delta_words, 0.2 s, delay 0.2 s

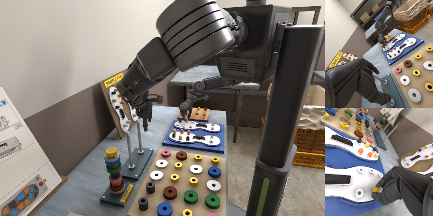R 125 527 1036, 0 100 0, -83 0 -56, 4, tips 13 27 104, 13 50 105, 5 38 53, -8 36 47, -18 35 43. L -64 334 631, 0 100 0, -14 0 -99, 38, tips 13 -5 104, 12 -73 105, 5 -36 63, -9 -33 55, -18 -33 50. Base. Camera 572, -1 40 92, 100 3 0

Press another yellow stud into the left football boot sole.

R down 14 near 1 close 4t504531485i506471483m500500500r499501500l500500500 L right 1 close 1t500501500i500499500m500500500r500500500l500500500 B500500500
